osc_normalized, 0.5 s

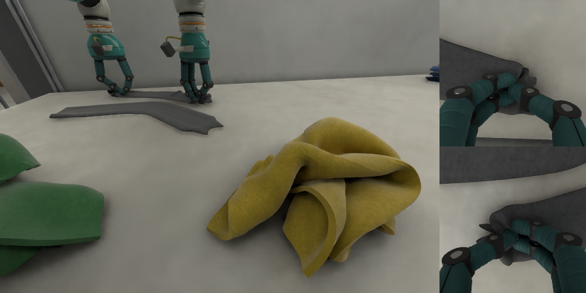R 634 59 814, 1 -2 -100, 67 74 0, 0, tips 0 -5 141, 12 6 143, -12 7 143. L 705 316 817, 3 1 -100, -24 97 0, 0, tips 0 4 142, 12 -5 144, -12 -4 144. Base. Head 0 32. Camera 184 0 931, 85 0 -53, 0 -100 0

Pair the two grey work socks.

[-0.019, 0.000, 0.075, 0.000, 0.000, 0.000, 0.99, 0.000, 0.006, -0.004, 0.000, -0.007, -0.005, 0.000, 0.000, 0.000, -0.019, 0.000, 0.058, 0.000, 0.000, 0.000, 1.00, 0.000, -0.008, -0.004, 0.000, 0.007, -0.002, 0.000, 0.000, 0.000, 0.000, 0.000, 0.000, 0.000, 0.000]
